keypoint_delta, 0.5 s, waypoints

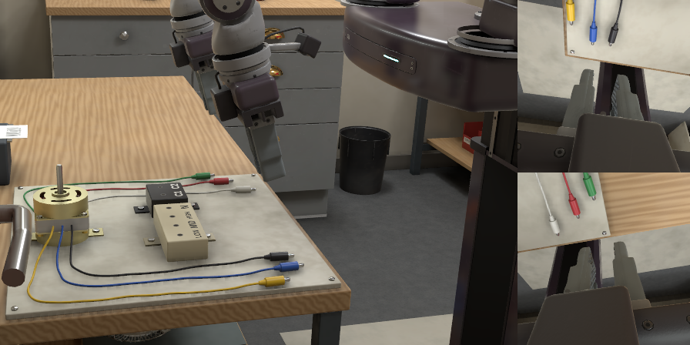R -62 329 1264, 25 97 6, -25 1 97, 22. L 26 320 929, 27 96 6, -23 1 97, 22. Base. Camera 459, 1 33 94, 100 -4 0

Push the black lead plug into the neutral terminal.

R482504512515495507515494507 L481594505563472514560473514 B500500500
